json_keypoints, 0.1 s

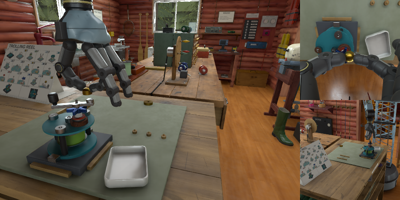R 798 -2 1088, 1 -1 -100, -99 11 -1, 14, tips 0 -21 159, 30 95 176, 0 17 161, -30 95 176. Camera 551 377 1223, 21 -91 -35, -97 -23 1
{"arm": {"points": [796.9, -0.6, 1208.1, 814.5, -3.7, 1088.3, 780.8, -0.1, 1088.0], "thumb": [0.0, -20.6, 158.5], "index": [30.3, 94.6, 176.2], "middle": [0.0, 16.6, 160.6], "ring": [-30.3, 95.3, 176.0]}}

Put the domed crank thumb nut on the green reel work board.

{"arm": {"points": [766.9, -43.7, 1206.0, 777.0, -46.1, 1086.0, 757.3, -42.1, 1085.9], "thumb": [0.0, -11.6, 153.5], "index": [30.3, 95.5, 176.3], "middle": [0.0, 4.7, 154.4], "ring": [-30.3, 94.9, 176.2]}}
